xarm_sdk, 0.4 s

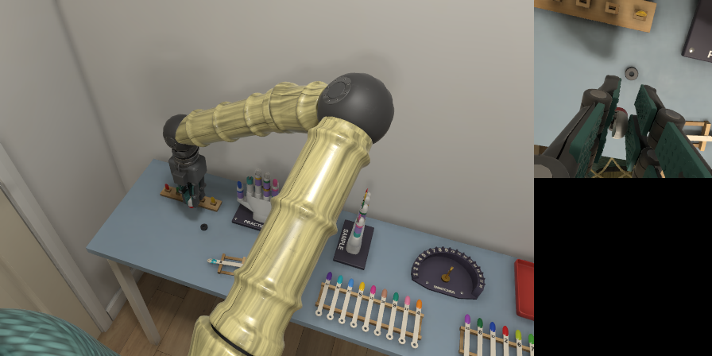R 694 -82 929, 0 0 -100, -34 -94 0, 17. Base. Camera -42 -338 1824, 67 5 -74, 8 -100 0
arm.set_servo_cartesian([693.7, -81.5, 929.0, -179.8, -0.2, -20.1])
arm.set_gripper_position(128)
base.move(0.0, 0.0, 0.0)

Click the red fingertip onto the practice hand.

arm.set_servo_cartesian([718.4, -138.4, 986.1, -180.0, -0.1, 20.0])
arm.set_gripper_position(69)
